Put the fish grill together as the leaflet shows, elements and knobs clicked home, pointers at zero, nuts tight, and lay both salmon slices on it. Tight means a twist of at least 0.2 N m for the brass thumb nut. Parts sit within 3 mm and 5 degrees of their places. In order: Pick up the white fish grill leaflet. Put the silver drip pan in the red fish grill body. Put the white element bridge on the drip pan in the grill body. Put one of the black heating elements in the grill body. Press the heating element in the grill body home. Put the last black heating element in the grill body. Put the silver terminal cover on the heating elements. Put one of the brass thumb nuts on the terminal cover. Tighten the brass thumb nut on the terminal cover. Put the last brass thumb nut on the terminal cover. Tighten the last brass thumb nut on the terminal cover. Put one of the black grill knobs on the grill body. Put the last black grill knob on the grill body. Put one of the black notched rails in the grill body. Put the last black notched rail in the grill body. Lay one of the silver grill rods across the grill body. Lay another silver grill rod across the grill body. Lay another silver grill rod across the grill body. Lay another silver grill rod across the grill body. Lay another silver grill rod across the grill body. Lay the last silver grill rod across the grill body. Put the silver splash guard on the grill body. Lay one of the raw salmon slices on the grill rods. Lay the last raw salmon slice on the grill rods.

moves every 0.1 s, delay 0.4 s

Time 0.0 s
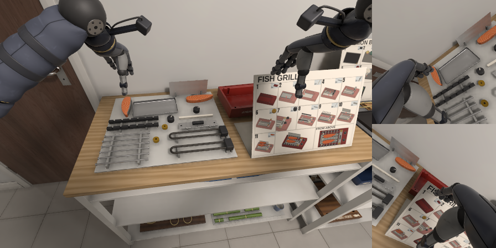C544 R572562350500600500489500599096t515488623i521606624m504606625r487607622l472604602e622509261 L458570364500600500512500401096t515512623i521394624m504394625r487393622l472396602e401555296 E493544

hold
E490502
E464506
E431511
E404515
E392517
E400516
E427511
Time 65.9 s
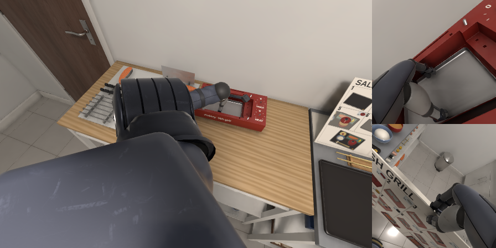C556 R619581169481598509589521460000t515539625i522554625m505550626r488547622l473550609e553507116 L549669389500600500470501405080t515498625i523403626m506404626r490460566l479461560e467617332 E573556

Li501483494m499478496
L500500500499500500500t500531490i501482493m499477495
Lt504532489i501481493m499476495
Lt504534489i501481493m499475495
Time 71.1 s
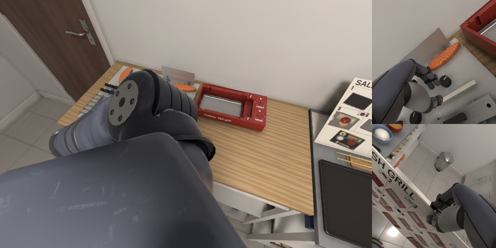C556 R619581169481598509589521460000t515539625i521554625m504550626r487547621l473550609e553507116 L478659396504599511466512407018t515470625i523437625m506436625r490460566l479461559e427603300 E573556

L501518500500500499500
L500521500
Rt499515494i499492497m500495498 L500519499
L500515500
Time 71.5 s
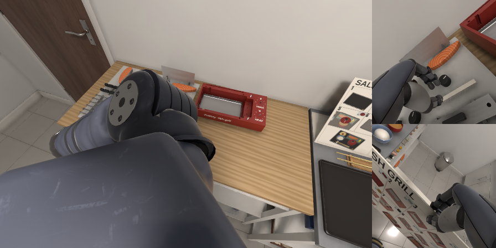C556 R619581169481598509589521460000t515539625i521554625m504550626r487547621l473550609e553507116 L478659396504599512466512407018t515470625i523437625m506436625r490460566l479461559e427604300 E573556

L499512500t500495500i500504500m500504500
L499507500t500494500m500505500
L500503500t500494500i500505500m500505500
Lt500495500i500505500m500505500
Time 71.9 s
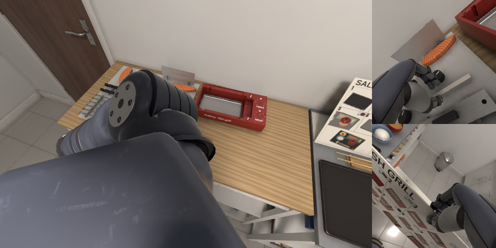C556 R619581169481598509589521460000t515539624i521554625m503550626r487547621l473550609e553507116 L478669396505599511466512407018t515470625i523437625m506436625r490460566l479461559e430607299 E573556

Lt500499500i500505500m500505500
Lt500496498i500501499m500501499
Lt501490496i499503498m500503497r500500498l500500498
Lt502484494i499504498m499505497r500500497l501500497
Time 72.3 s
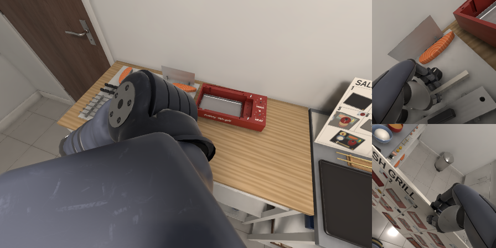C556 R619581169481598509589521460000t515539624i521554625m503550626r487547621l473550609e553507116 L478671396505599511466512407008t515464625i524441625m506441625r490460566l479461559e430608299 E573556

Li499506498m499506497
L500499500r500500497l501499497
L500495500t501487496r500500497
L499490500l500500498
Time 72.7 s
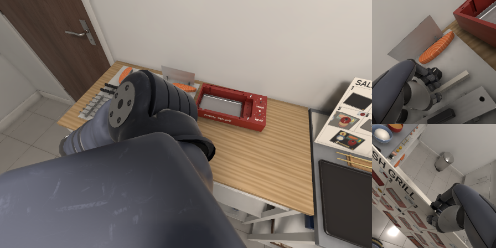C556 R619581169481598509589521460000t515539624i521554625m503550626r487547621l473550609e553507116 L478671396505599511466512407006t515463624i524442625m506442625r490460564l479461558e430608299 E573556

Rt498514495m501494497 L500485500r500500497l500500498
L501479500
L503469500499498500500r500499497l500499498
L506462500499494500500
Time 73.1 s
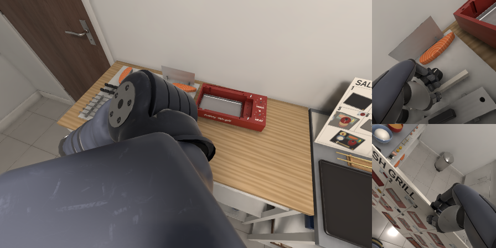C556 R619581169481598509589521460000t515539624i521554625m503550626r487547621l473550609e553507116 L478669395505599511466512407006t515462624i524442625m506442625r490460561l479460555e430608299 E573556

L513471500499488500500
L519484500499484500500i498507497r500499499l500499499
L521493501499482500500
L521497501498482500500
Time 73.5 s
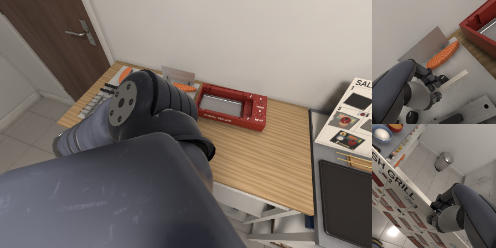C556 R619581169481598508589521460000t515539624i521554625m504550626r487547621l473550609e553507116 L479658395504599511468512406006t515462624i524442625m506442625r490459558l479459553e428605299 E573556

L521498500498482500500r499499499l500500499
L521498500499482500500
L520499500500481501500
L521499500499481501500e533515514
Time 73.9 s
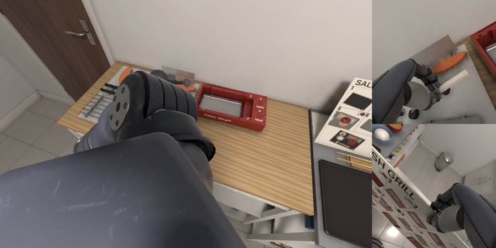C556 R619581169481598509589521460000t515539624i521554625m504550626r487547621l473550609e553507116 L487651396502599510492510401005t515462624i523442625m506442625r490458557l478458552e436613300 E573556

L521499500499482501500e532513515
L521498500499482501500e534511514
L521498500500482500500e535510514
L521498500500482500500e535507513
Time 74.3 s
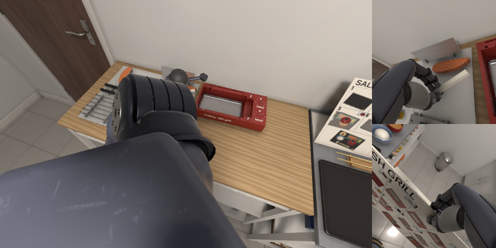C556 R619581169481598509589521460000t515539624i521554625m504550626r487547621l473550609e553507116 L496651395499600509521509403005t515462624i523442625m506442625r490458556l478458551e451623304 E573556

L520499499499482501500
L521499500500482501500
L521499500500482501500
L520499500500482501500
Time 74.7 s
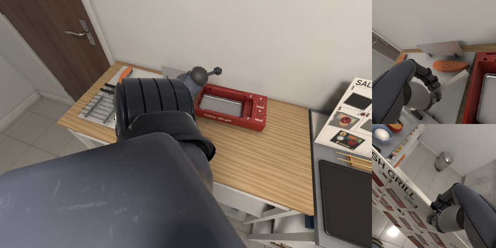C556 R619581169481598508589521460000t515539624i521554625m504550626r487547621l473550609e553507116 L507650395496600508550509414005t515462624i523442625m506442625r490458556l478458551e470629312 E573556

L520498500500482501500e544500506
L521498500500482501500e552500499
L521499500501482501500e555496496
L521500500501482501500e553492496
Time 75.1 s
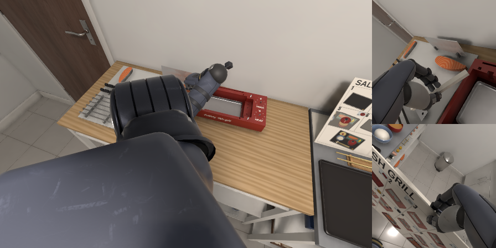C556 R619581169481598509589521460000t515539624i521554625m504550626r487547621l473550609e553507116 L516649395493600506572510431005t515462624i523442625m506442625r490458556l478458551e486630317 E573556

L520503500501482501500e548489498
L518508500501484501500e540488499
L512515500501490500500
L505519500500495500500
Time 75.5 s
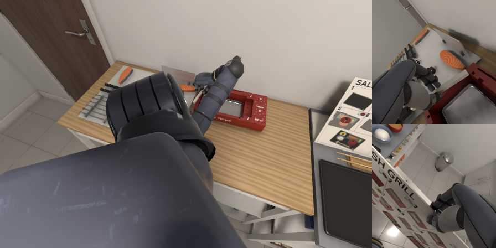C556 R619581169481598509589521460000t515539624i521554625m504550626r487547621l473550609e553507116 L524649395490599505587511451005t515462624i523442625m506442625r490458556l478458551e504629317 E573556

L501513500
hold
Lt500487495i500506498r500499500
hold
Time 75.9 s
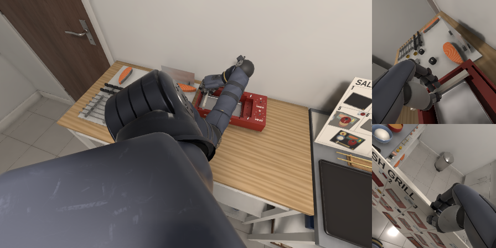C556 R619581169481598509589521460000t515539624i521554625m504550626r487547621l473550609e553507116 L530654395489599504594512469005t515462624i523442625m506442625r490458556l478458551e520624316 E573556

hold
L499500501500501499500
L499500501500501498500
L499502501499501497500
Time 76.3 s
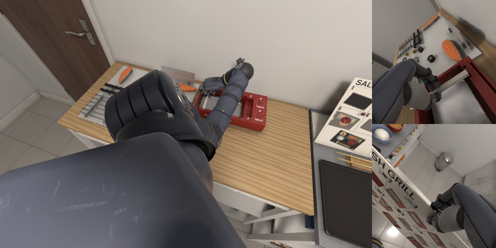C556 R619581169481598509589521460000t515539624i521554625m504550626r487547621l473550609e553507116 L531656395488599504595512470005t515462624i523442625m506442625r490457556l478458551e521624316 E573556

L500504501
L500508501500501499500
L500511501
L500512500
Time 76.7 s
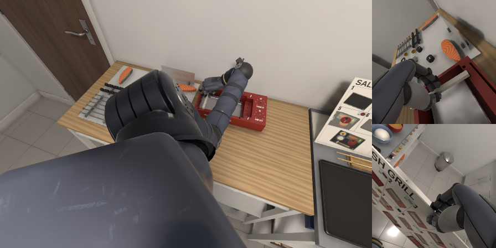C556 R619581169481598509589521460000t515539624i521554625m504550626r487547621l473550609e553507116 L531656395491599504595510469005t514462624i524442625m506442625r490457556l478458551e521624315 E573556

L500511499500500501500
L500509499501500503500
L500508500501500504500
L500511500500500503500
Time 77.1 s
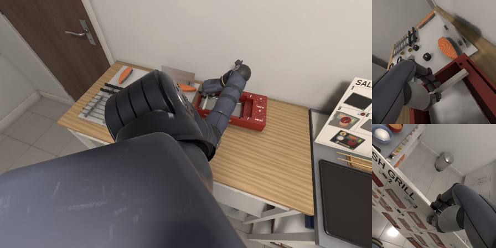C556 R619581169481598509589521460000t515539624i521554625m504550626r487547621l473550609e553507116 L531660396492600503594509468005t515462624i524442625m506442625r490457556l478458551e520625315 E573556

L500512500500500504500t501491497i499505498m500504498
L500512500501500506500t500497499i500502499m500502499
L501508500502500507500t500501500i500499500m500499500
Lt500502500i500498500m500498500
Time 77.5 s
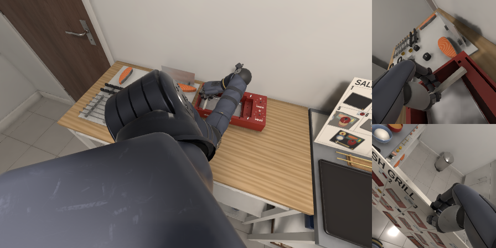C556 R619581169481598509589521460000t515539624i521554625m504550626r487547621l473550609e553507117 L531662396488599505594513469005t514462624i524442625m506442624r490457556l478458551e520625316 E573556

Lt500504500i500495500m500497500
Lt500505500i500496500m500497500r500500501l500500501
Lt501505501i500497501m500497501r500502503l500501504
Lt501505501i500497501m500496501r500501503l500501503
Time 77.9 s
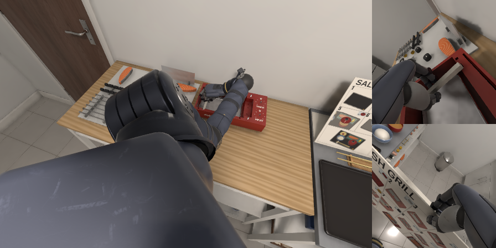C556 R619581169481598508589521460000t515539624i521554625m504550626r487547621l473550609e553507116 L531665395480598507593522469006t514463623i524442624m506441624r490457556l478458551e521625315 E573556

L499499500501500499500t501504501r500502506l501502505
L499497499503500498500i500498500l501500503
L499497499504501497500r500500504l500500503
L499497498504501496500r500500502l500500502
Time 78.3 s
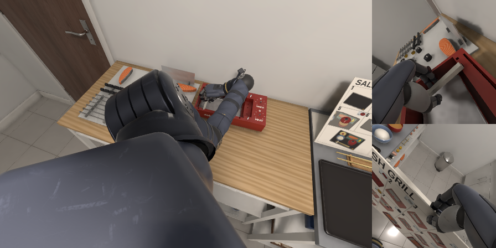C556 R619581169481598509589521460000t515539624i521554625m504550626r487547621l473550609e553507116 L531665395480598508593522469016t515468624i524437625m506437625r490458558l478459553e521624315 E573556

L498497498504500496500r500500502
L499497499504500496500l501500501
L499498499504501496500r500500502l501500501
Rt498515494m501495497r501500500 L499497499504501497500
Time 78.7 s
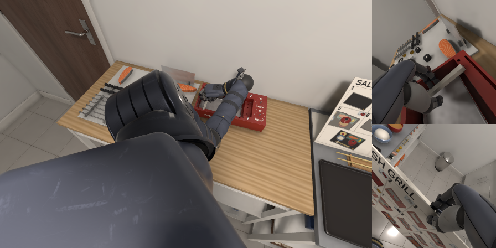C556 R619581169481598509589521460000t515539624i521554625m504550626r487547621l473550609e553507116 L531664395483598512593520469021t515471625i524435625m506435625r490459564l478460557e520626313 E573556

L499496499504500497500l500501501
L499497499504500496500
L499498499504501496500
L499498499504501497500
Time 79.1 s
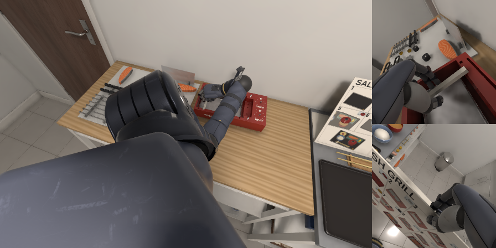C556 R619581169481598508589521460000t515539624i521554625m504550626r487547621l473550609e553507116 L531663394489598518594516469021t515471625i524435625m506435625r490459566l479460559e518628310 E573556

hold
hold
hold
Lt500494500i500505500m500505500
